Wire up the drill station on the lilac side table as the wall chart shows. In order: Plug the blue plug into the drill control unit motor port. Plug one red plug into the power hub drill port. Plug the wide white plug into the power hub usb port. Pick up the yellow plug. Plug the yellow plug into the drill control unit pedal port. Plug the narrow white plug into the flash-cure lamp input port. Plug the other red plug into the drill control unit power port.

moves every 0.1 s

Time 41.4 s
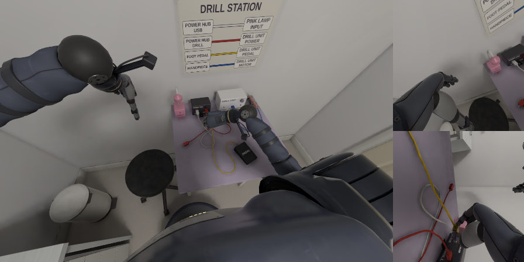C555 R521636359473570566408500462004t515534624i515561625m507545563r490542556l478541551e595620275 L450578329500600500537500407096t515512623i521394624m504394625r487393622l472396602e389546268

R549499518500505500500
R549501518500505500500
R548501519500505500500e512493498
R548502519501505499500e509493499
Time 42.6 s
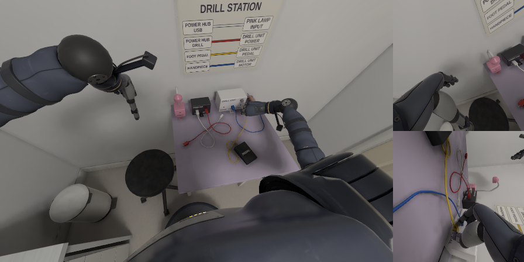C555 R574642384486570570402499481004t515534624i515561625m507545563r490542556l478541551e605611280 L450578329500600500537500407096t515512623i521394624m504394625r487393622l472396602e389546268

hold
hold
R500500499
hold
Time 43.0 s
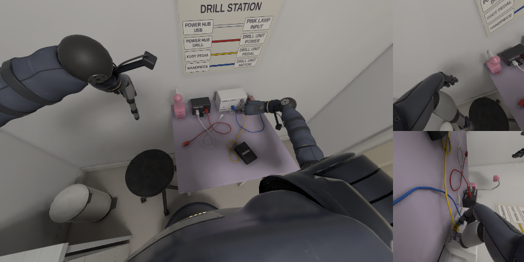C555 R574642385487570570402500482004t515534624i515561625m507545563r490542556l478541551e604611281 L450578329500600500537500407096t515512623i521394624m504394625r487393622l472396602e389546269

hold
R500501502502499501500
R501501503504498502500
R500501504503498501500
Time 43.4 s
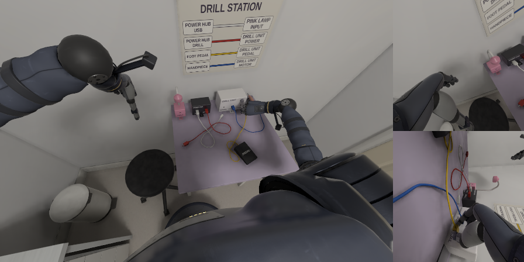C555 R574643386484567572402499480004t515534624i515561625m507545563r490542556l478541551e604612281 L450578329500600500537500407096t515512623i521394624m504394625r487393622l472396602e389546269

R499501505
R499500505
R499500505
hold
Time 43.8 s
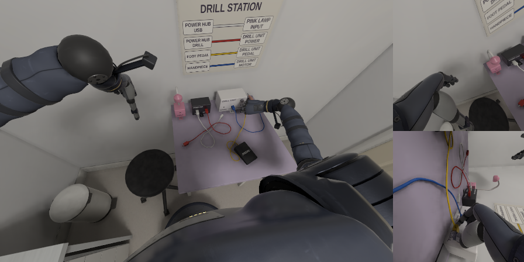C555 R573643388484567572402499479004t516534624i515561625m507545563r490542556l478541551e603611283 L450578329500600500537500407096t515512623i521394624m504394625r487393622l472396602e389546268

hold
hold
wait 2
R501500499
R502500499
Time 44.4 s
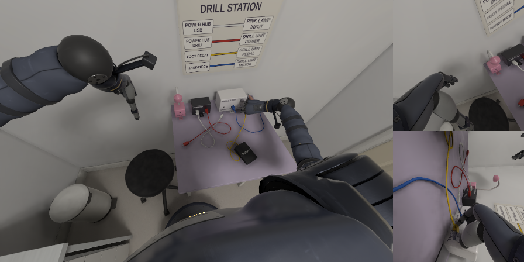C555 R574643388484567572402499479004t515534624i515561625m507545563r490542556l478541551e603611283 L450578329500600500537500407096t515512623i521394624m504394625r487393622l472396602e389546268

hold
hold
R500500500
Rt501518494i503482494r500501500
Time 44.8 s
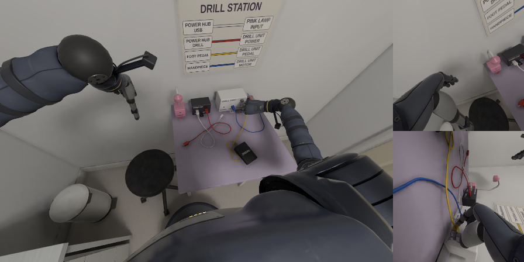C555 R574643388484567572402499479004t515534624i515561625m507545563r490542556l478541551e603611283 L450578329500600500537500407096t515512623i521394624m504394625r487393622l472396602e389546268

Rt504530487i506471486m500500501r500501501
R499499500t505537481i508463480r500501500
R499499503t505537480i508463479m499500500
R498500507m500500499
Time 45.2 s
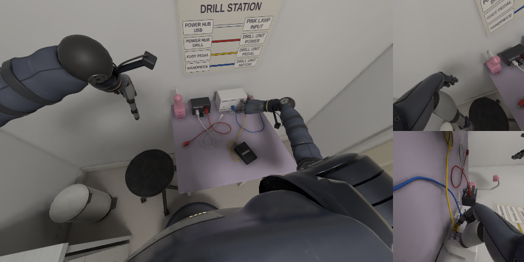C555 R574643389484567572402499479002t515536624i516561625m506545564r490543556l478541551e603611284 L450578329500600500537500407096t515512623i521394624m504394625r487393622l472396602e389546269

R499500509500498499500
R500499510501497498500
R500499511501497498500
R500500513501497498500
